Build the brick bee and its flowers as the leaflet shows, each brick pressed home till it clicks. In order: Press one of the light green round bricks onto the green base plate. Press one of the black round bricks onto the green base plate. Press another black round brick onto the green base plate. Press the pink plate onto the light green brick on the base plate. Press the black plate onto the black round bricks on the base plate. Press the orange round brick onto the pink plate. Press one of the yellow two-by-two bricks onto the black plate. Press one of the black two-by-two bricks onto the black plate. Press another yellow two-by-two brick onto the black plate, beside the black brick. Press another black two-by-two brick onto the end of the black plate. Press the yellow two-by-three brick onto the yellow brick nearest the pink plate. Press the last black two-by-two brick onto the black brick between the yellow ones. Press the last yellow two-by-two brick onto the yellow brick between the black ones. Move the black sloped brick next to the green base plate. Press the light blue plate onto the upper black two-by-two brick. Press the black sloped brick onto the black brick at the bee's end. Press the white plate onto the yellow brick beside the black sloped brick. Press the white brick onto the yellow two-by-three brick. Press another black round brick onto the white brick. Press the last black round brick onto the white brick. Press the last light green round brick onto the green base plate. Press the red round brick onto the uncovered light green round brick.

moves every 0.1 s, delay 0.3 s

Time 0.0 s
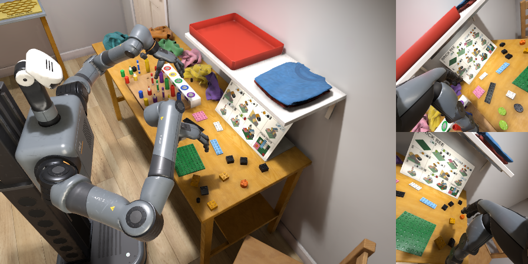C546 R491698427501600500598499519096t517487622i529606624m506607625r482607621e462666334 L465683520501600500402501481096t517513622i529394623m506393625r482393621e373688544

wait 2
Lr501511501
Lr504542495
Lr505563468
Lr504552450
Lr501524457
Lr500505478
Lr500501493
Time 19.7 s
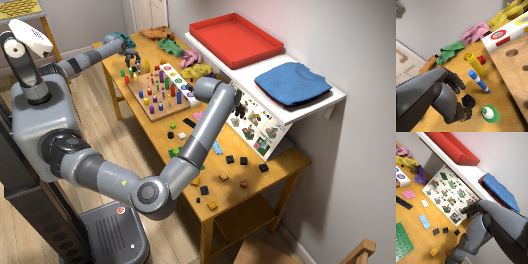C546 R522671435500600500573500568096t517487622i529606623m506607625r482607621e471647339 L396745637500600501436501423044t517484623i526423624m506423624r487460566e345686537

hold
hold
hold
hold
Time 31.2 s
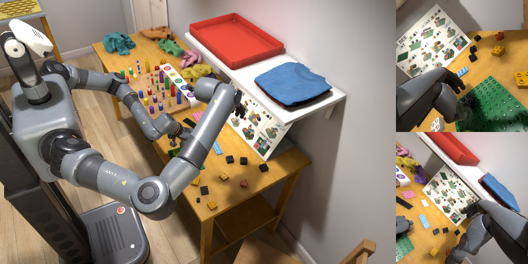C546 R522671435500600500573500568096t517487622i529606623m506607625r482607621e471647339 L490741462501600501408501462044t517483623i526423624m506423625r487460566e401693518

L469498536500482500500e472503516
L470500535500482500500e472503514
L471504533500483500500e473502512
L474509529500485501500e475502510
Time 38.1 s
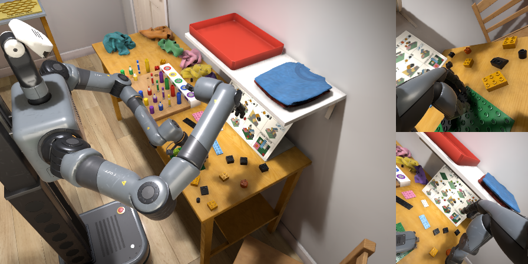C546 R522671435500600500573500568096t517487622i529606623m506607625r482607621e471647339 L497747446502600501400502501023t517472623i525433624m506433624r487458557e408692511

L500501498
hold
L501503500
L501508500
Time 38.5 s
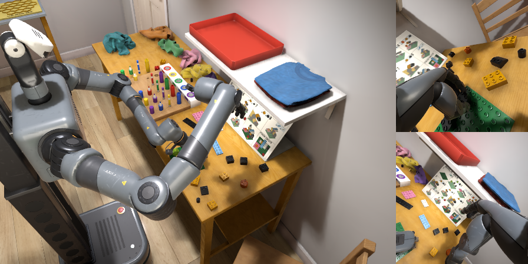C546 R522671435500600500573500568096t517487622i529606623m506607625r482607621e471647339 L496747446502600501400502501023t517472623i525433624m506433624r487458557e407692512

L501513501
L500513501
R502501499 L500510500
L500506500
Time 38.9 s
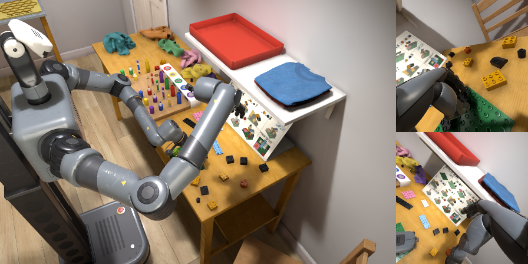C546 R522671435500600500573500568096t517487622i529606623m506607625r482607621e471647339 L496748446502600501400502501023t517472623i525433624m506433624r487458557e407692511

L500501500
L500501500
L500501500
hold
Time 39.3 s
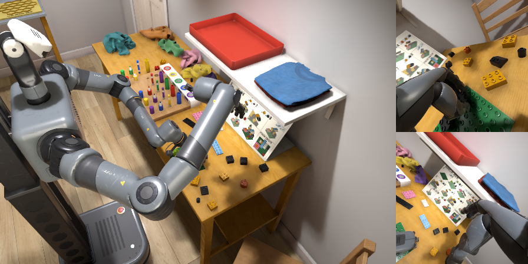C546 R521671435500600500573500568096t517487622i529606623m506607625r482607621e471647339 L496748446503600501400503501023t517473623i525433624m506433624r487458557e407693511

R500500501
Lt502480493i499510497m500510496r500499499
Lt501493498i500503499m500504499r500499500
L500500500t500501500i500499500m500499500r500501500
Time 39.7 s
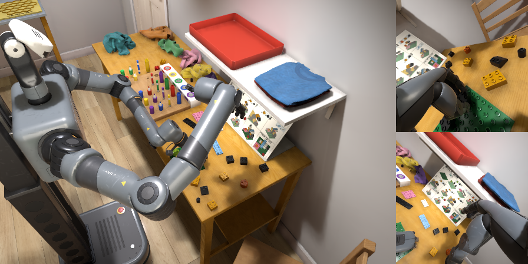C546 R522671434500600500573500568096t517487622i529606623m506607625r482607621e471647339 L496748446502600501400502501023t517473623i525433624m506433624r487458557e407693511

Lt500501500i500499500m500499500r500501501
Lt500501500i500498500m500498500
Lt500502500i500498500m500498500
L500499500t500506500i501494500m500494500r500500501
L500495500t500509500i501492500m500492500r500501505
L500489500t500507500i501494500m500494500r500502506
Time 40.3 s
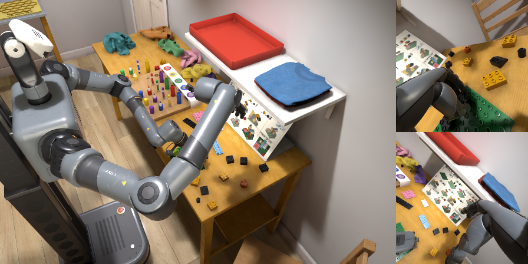C546 R522671435500600500573500568096t517487622i529606623m506607625r482607621e471647339 L496748446502600501400502501029t517475623i526430624m506430624r487458558e407693511

L500484501r500501506
L500482501r500500504e504491504
L500488500r500500503
hold
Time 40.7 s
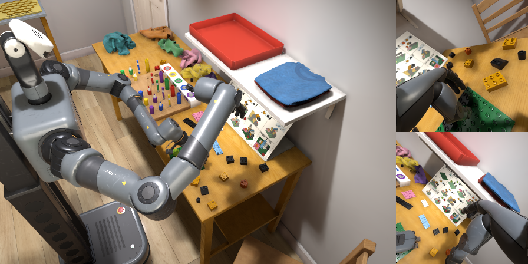C546 R522671435500600500573500568096t517487622i529606623m506607625r482607621e471647339 L496745446502600501400502501043t517483623i526423624m506423624r487460563e407692512

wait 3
Lt500501501i500499501m500501500
Lt500507502i501492502m500509497
Lt500517501i501485502m500525480
Lt500523499i502477499m500531461
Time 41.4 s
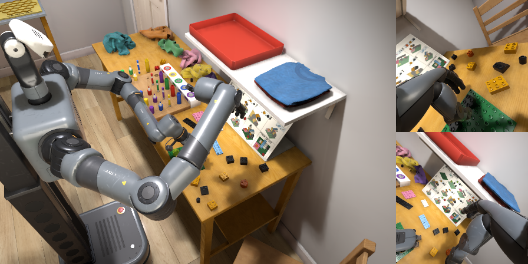C546 R522671435500600500573500568096t517487622i529606623m506607625r482607621e471647339 L496741446502600501400502501044t517484623i526423624m506423624r487460566e408689513

Lt501522497i502480497m500520461
Lm500507473
hold
Lm500501494
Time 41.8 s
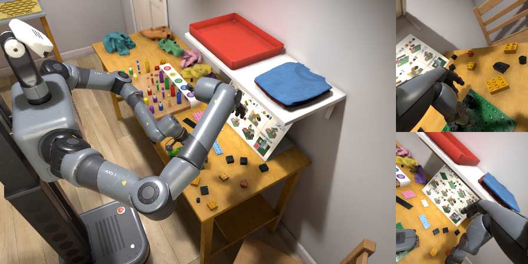C546 R522671435500600500573500568096t517487622i529606623m506607625r482607621e471647339 L496741446502600501400502501059t516503624i528403626m506453595r487460566e408689513

hold
Lt500498501i500501501m500501498
L500498507500499500500t500487502i499512502
L501496518500498500500t499483500i498517500
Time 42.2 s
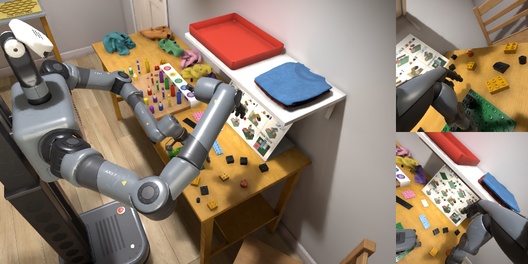C546 R522671435500600500573500568096t517487622i529606623m506607625r482607621e471647339 L496741446502600501400502501071t517513622i529395623m506455576r487460566e408689513

L502496531500495500500t500485497
L502497541500492500500t500489491i499510492
L502498548500491500500t500495493e485494519
L502500550500490500500t500496493i500504493e485493519
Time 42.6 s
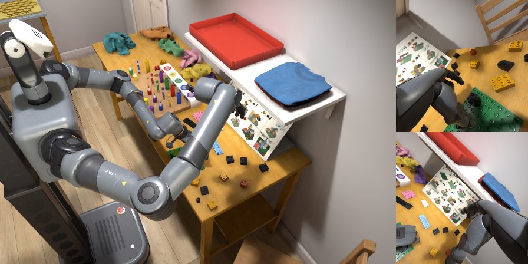C546 R522671435500600500573500568096t517487622i529606623m506607625r482607621e471647339 L496740451502600501400502499050t517499623i528409625m506456575r487460566e407689515

L503501550500489500500t500498497i500501498e485495516
L502502551500488500500t500493499i500506499m500500499r500500499e486496514
L503502551500487500500t500499498i500502497m500500501r500500501
L502503550500488500500t500496499i500504499m500500499r500500499
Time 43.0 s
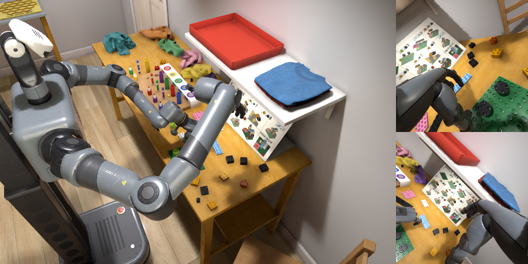C546 R522671435500600500573500568096t517487622i529606623m506607625r482607621e471647339 L497740475502600501402502482037t517490614i527417616m506456575r487460566e399687524

L503503550500488500500t500492499i499507499m500500497r500500497
L503503551500488501500t500501500i500498500m500500501r500500501
L502505550500488501500t500504499i501496498m500500501r500500502e493494507
L502506550500488500500m500500502r500500502
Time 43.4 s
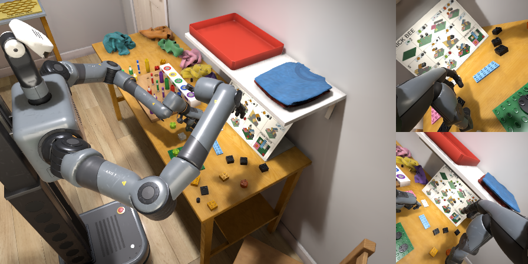C546 R522671435500600500573500568096t517487622i529606623m506607625r482607621e471647339 L498741494502600501406502467031t517486613i527421615m506456574r487460566e394686528

L502507547500490499500i500498499
L502509542500492500500
L502511532500493500500
L501511521500495500500
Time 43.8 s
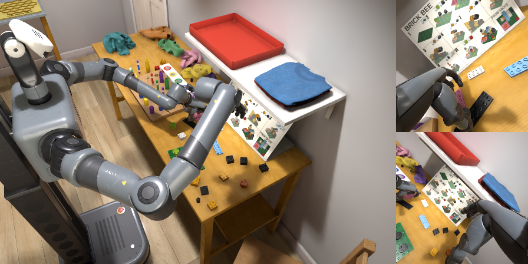C546 R522671435500600500573500568096t517487622i529606623m506607625r482607621e471647339 L499743518501600500414501449034t517488612i527419613m506456575r487460567e390684531

L500508511
L500503504
L500501501
hold
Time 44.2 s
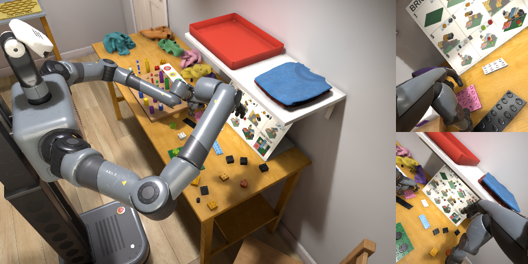C546 R522671435500600500573500568096t517487622i529606623m506607625r482607621e471647339 L500748529501600500418500443034t517488612i527419613m506456575r487460567e390685531

hold
L500501500
L500506500501499500500
L500510501
L500508501500499499500
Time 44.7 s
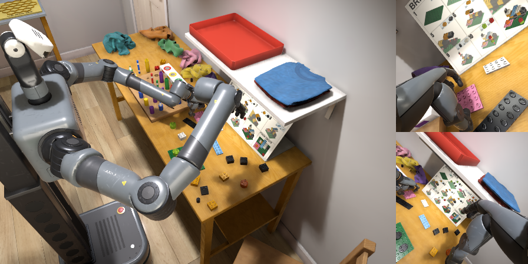C546 R522671435500600500573500568096t517487622i529606623m506607625r482607621e471647339 L500748529501600500418501443034t517488612i527419613m506456575r487460567e390685530

hold
hold
hold
L500500500
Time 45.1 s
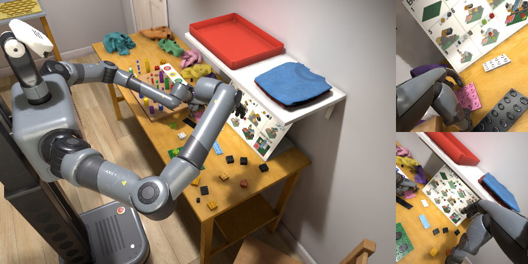C546 R522671435500600500573500568096t517487622i529606623m506607625r482607621e471647339 L500751529502600501419502442034t517488612i527419613m506456575r487460567e391687529

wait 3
L500502500
L500504500
L500505500
L500505500
hold
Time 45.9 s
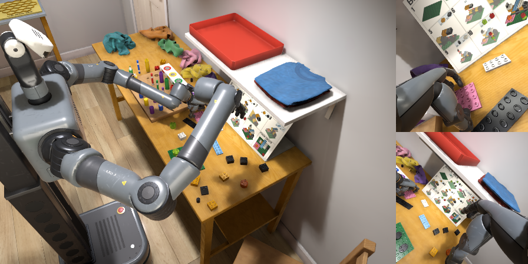C546 R522671435500600500573500568096t517487622i529606623m506607625r482607621e471647339 L500752530502600501419502442034t517488612i527419613m506456575r487460567e391687529

hold
L499502500
hold
Li500503496
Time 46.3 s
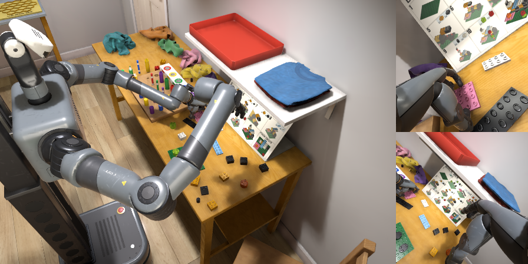C546 R522671435500600500573500568096t517487622i529606623m506607625r482607621e471647339 L500753529502600501419502442035t517489612i527419613m506456575r487460567e391687529

Li500506496
Lt500499500i500501500
Lt500496500i500504502m500500499r500500499
Lt500494499i499505501m500500497r500500497
hold
Lm500500497r500500497
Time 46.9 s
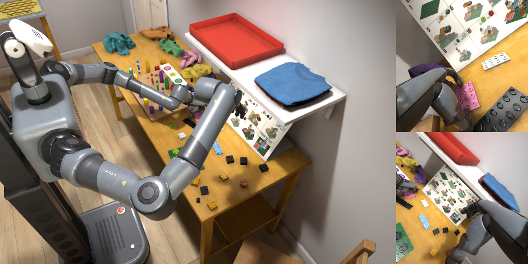C546 R522671435500600500573500568096t517487622i529606623m506607625r482607621e471647339 L500753529502600501419502442035t517489611i527419611m506456575r487460567e391688529

Lm500500497r500500497
Lm500500497r500500497
hold
L500500500m500500497r500499497
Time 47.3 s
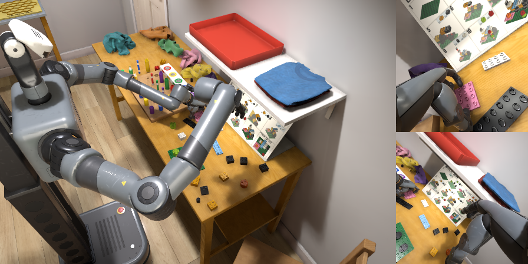C546 R522671435500600500573500568096t517487622i529606623m506607625r482607621e471647339 L500753529502600501419502442034t517488611i527419613m506456571r487460563e391688529

L500498500
L500496501
L500494501i500506499m500499498r500499499e501494503
hold
L500498499
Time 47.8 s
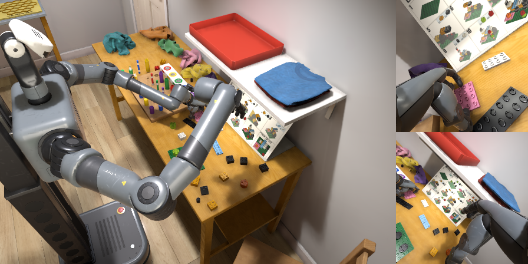C546 R522671435500600500573500568096t517487622i529606623m506607625r482607621e471647339 L500753529502600501419502442034t517488611i527419613m506456567r487459559e391687529

hold
hold
L497492494
L494485486
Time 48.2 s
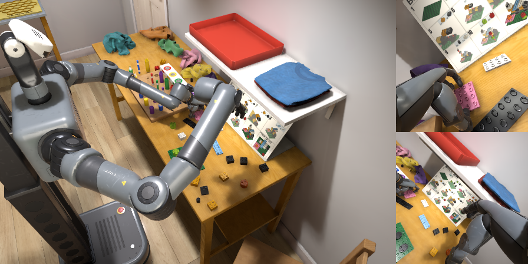C546 R522671435500600500573500568096t517487622i529606623m506607625r482607621e471647339 L500751529502600501419502442035t517488611i527419613m506455566r487458558e391686530

L488483474500501500500
L483486463
L481488456500501501500
L480489454500501501500e497502500
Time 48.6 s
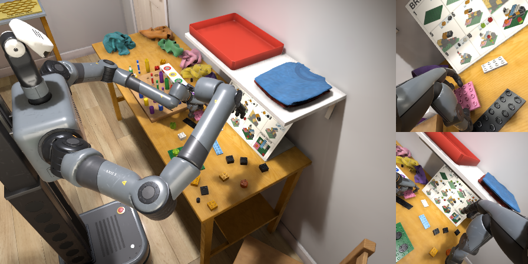C546 R522671435500600500573500568096t517487622i529606623m506607625r482607621e471647339 L498747525502600501419502442035t517488611i527419613m506455566r487458558e389685531

L479491452500502501500e499503499
L479493452e501506496
L479494452499501501500e503509494
L479495451499502501500e505509492
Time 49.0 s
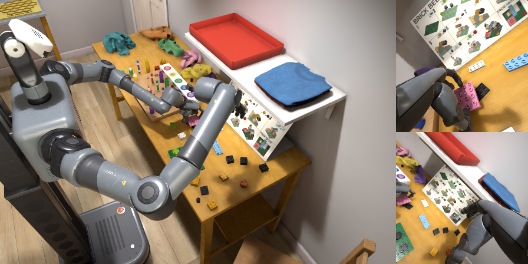C546 R522671435500600500573500568096t517487622i529606623m506607625r482607621e471647339 L490742506502600501418502444035t517488611i527419613m506455566r487458558e387687531

L479497451e507511489
L480498453500501501500e509512486
L481502456500501501500e509513485
L483505460e509512485
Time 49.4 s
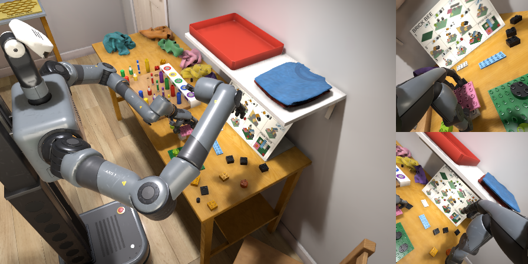C546 R522671435500600500573500568096t517487622i529606623m506607625r482607621e471647339 L481740485501600500416501446035t517488611i527419613m506455566r487458558e388691528

L488508472500501500500
L493510483
L496507492
L499503498
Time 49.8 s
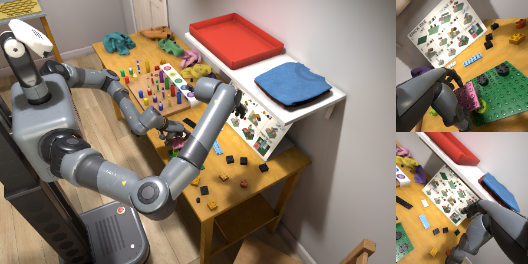C546 R522671435500600500573500568096t517487622i529606623m506607625r482607621e471647339 L474741468500600500416500446035t517488611i527419613m506455566r487458558e391695523

L500501500
hold
hold
L501505500
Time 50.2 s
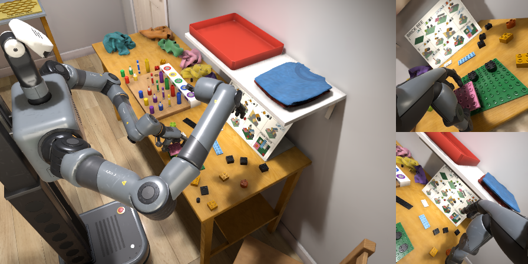C546 R522671435500600500573500568096t517487622i529606623m506607625r482607621e471647339 L472744464500600500415500447035t517488611i527419613m506455566r487458558e392697521

L501509499t501495500
L501507499
hold
hold
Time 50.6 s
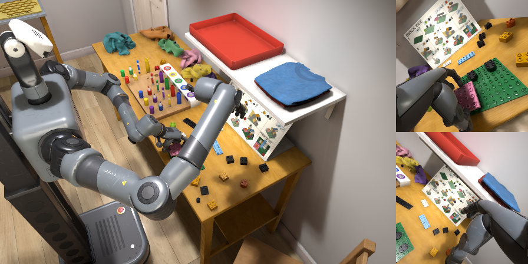C546 R522671435500600500573500568096t517487622i529606623m506607625r482607621e471647339 L472746463500600500415500447035t517488611i527419613m506455566r487458558e392698520

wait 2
L500502500
L500504500
L500510500
L500517500
L499516501
L499514501
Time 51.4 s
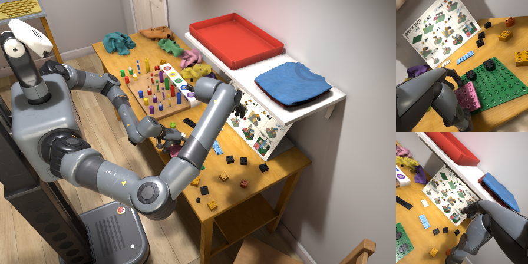C546 R522671435500600500573500568096t517487622i529606623m506607625r482607621e471647339 L472747463501600500415501447035t517489612i527419612m506455566r487458558e392698520

L500508501
L500502501
L500501501
R500499500 L499501501
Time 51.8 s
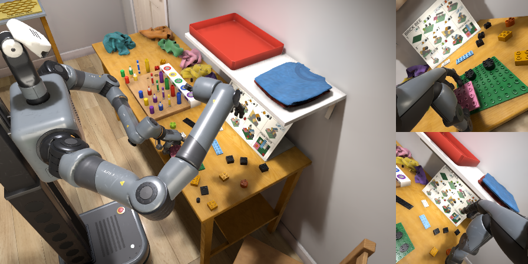C546 R521670435500600500573500568096t517487622i529606623m506607625r482607621e471647339 L472748463502600500415501447035t516488610i527418611m506455566r487458558e391699519

hold
hold
L500501501t501496499i500504499
L500500501t500499500i500501500
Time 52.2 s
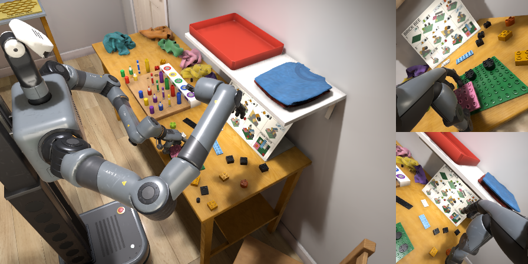C546 R522671435500600500573500568096t517487622i529606623m506607625r482607621e471647339 L472747463500600500415500447035t517489612i527419612m506455566r487458558e392699520

L500499500t500501501i500499501
L500497500t500501502i500498502e503497502
L500494500t500502503i500497504e503496502
L500491500t500504505i500497506m500501503r500501503e502496502
L500488500t500503504i500497505m500501505r500501505
L500487500m500500506r500501506
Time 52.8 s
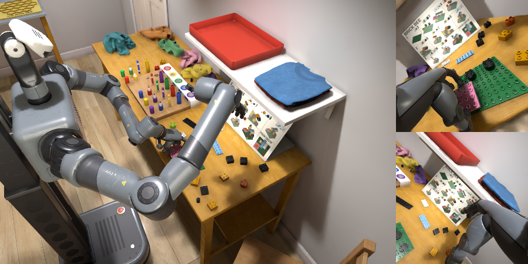C546 R522671435500600500573500568096t517487622i529606623m506607625r482607621e471647339 L472747463500600500415500447036t517489612i527418613m506455566r487458558e392698520

L500491500t500501502m500500506r500501505
hold
Lr500500502
Lm500500501
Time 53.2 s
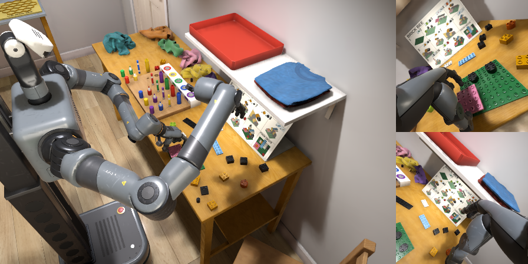C546 R522671435500600500573500568096t517487622i529606623m506607625r482607621e471647339 L472742463500600500415500447041t517493617i527414619m506456570r487459563e393697521

L500499502t501497496i500503496m500500501r500500501
L504497511500498500500t501492489i500509489
L509496522500495500500t500489490i499512491
R500500501 L514498534500491500500t500489493i499511494
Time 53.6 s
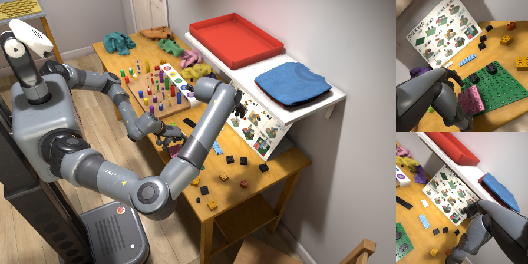C546 R522671435500600500573500568096t517487622i529606623m506607625r482607621e471647339 L472741464500600500415500447041t517493618i527415619m506456574r487460566e393696521

L517500543500487500500t500490498i499510499
L519503548500485500500t500495499i499506499e498493507
L520505549500484499500i499505500e500493505
L520506550500483499500e502496502
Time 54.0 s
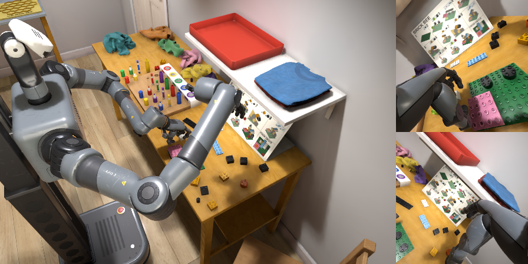C546 R522671435500600500573500568096t517487622i529606623m506607625r482607621e471647339 L478740477500600500423500437020t517480608i526429609m506456575r487460567e391695523

L519508548500483500500t500499500e504498499
L518511544501485500500t500497500e506498498
L515513538501488499500t500496500
L511514528501491499500t500500499i500502499
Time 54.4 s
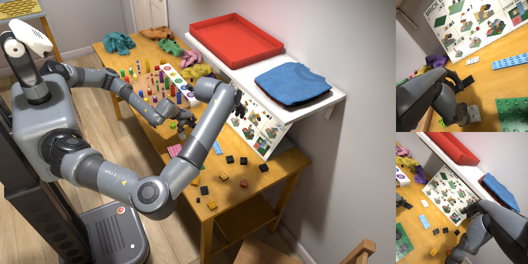C546 R522671435500600500573500568096t517487622i529606623m506607625r482607621e471647339 L486743499500600500441500419015t517477607i526434609m506456575r487460567e392693525

L506513516501494499500t501498499i500504498m500500497r500500497
L503508507t500501500i500501500m500501500r500499500
Lt500498500i500501500m500500499r500500499
L500500500500500500500t499499501i500498501m500500502r500500502
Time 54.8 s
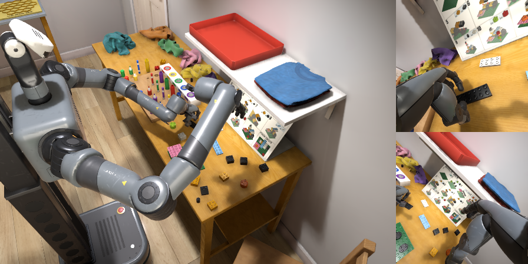C546 R522671435500600500573500568096t517487622i529606623m506607625r482607621e471647339 L491749511501600500453501412012t517475607i526436608m506456574r487460566e394693523

hold
Lm500500501r500500501
Li500499500
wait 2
L500505500
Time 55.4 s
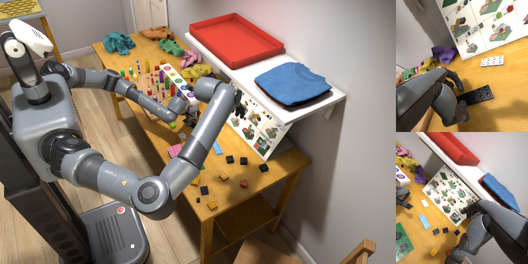C546 R522671435500600500573500568096t517487622i529606623m506607625r482607621e471647339 L492749512501600501453501412011t517473608i526435609m506456575r487460567e394693522

L500510501
L500509500
hold
hold
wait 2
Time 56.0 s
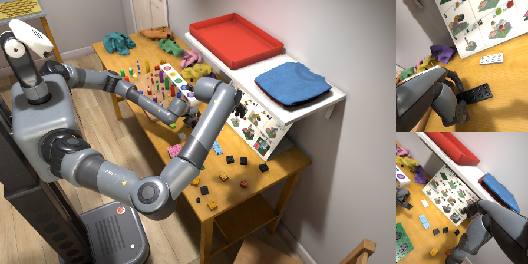C546 R522671435500600500573500568096t517487622i529606623m506607625r482607621e471647339 L492752512501600501453501411011t517473608i526435609m506456575r487460567e394694522

L500501501
L500502501
L500504500
L500506500
hold
L499502500
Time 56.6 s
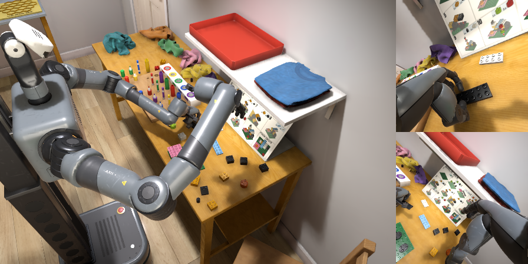C546 R522671435500600500573500568096t517487622i529606623m506607625r482607621e471647339 L492753512501600501453501412011t517473608i526435609m506456575r487460567e394695521

Lt501500500
Lt501501500
Lt501498500i500502500
Lt500496501i500504501
hold
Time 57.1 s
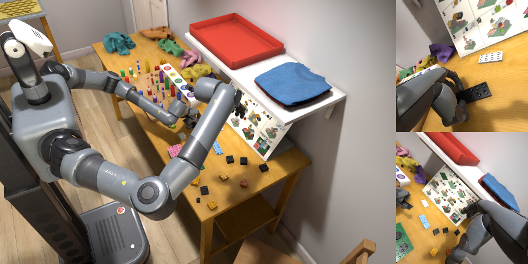C546 R522671435500600500573500568096t517487622i529606623m506607625r482607621e471647339 L492754512501600501453501412010t517472607i526435609m506456575r487460567e394695521

Lt500502500i500505500
Lt500501499i500501499
Lt501499499i500503498m500500497r500500497
hold
Lm500500497r500500497
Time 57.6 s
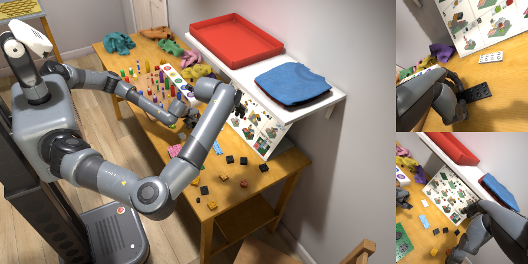C546 R522671435500600500573500568096t517487622i529606623m506607625r482607621e471647339 L492754512501600501453501412007t517471608i525438609m506456575r487460567e394695521

Lt500497499m500500497r500500497
hold
Li500503499m500500497r500500497
hold
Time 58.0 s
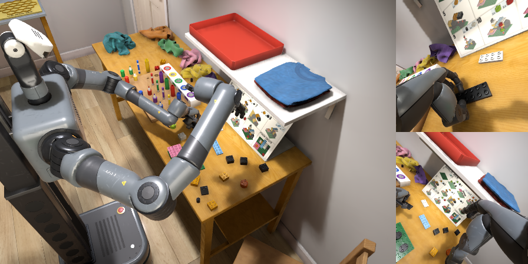C546 R522671435500600500573500568096t517487622i529606623m506607625r482607621e471647339 L492754512501600501453501412007t517471607i525438608m506456571r487460563e394695521

L500499500
L500497500m500500498r500499499
L500494500
L500493500
hold
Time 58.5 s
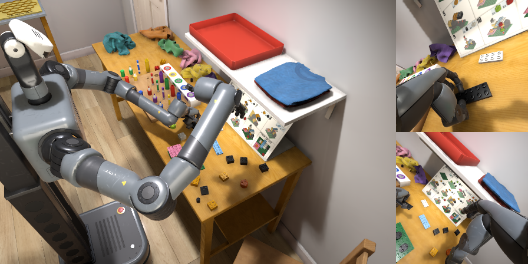C546 R522671435500600500573500568096t517487622i529606623m506607625r482607621e471647339 L491754512501600501453501411007t517471607i525438609m506456568r487460560e394695521

hold
hold
L500490496
L500481490500501500500
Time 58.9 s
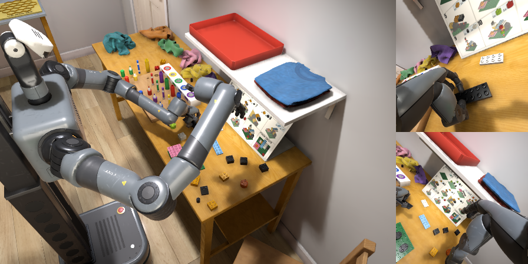C546 R522671435500600500573500568096t517487622i529606623m506607625r482607621e471647339 L492752512501600501453501412007t517471607i525438609m506456567r487459560e394694522

L501478478500504500500e506494501
L501481465500507500500e509495497
L501487455500509500500e510499492
L501493450500511501500e511502488
